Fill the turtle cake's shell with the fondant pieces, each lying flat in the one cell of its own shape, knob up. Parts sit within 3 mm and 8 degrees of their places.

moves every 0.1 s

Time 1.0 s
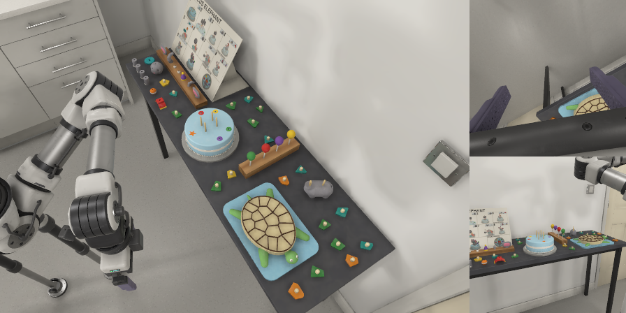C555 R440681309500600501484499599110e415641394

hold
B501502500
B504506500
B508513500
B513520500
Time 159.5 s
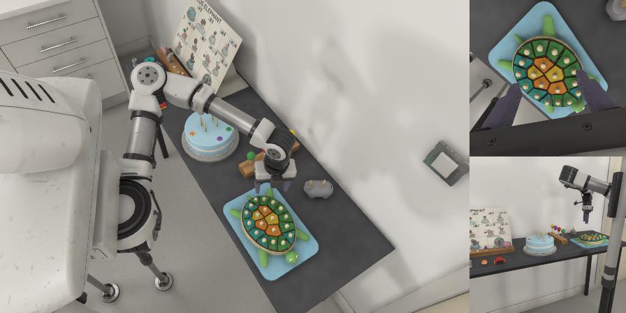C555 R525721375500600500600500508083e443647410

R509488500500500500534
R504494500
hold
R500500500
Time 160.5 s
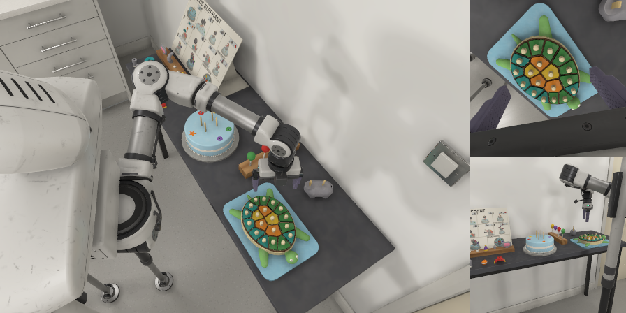C555 R527719375500600500600500508110e445645409

done
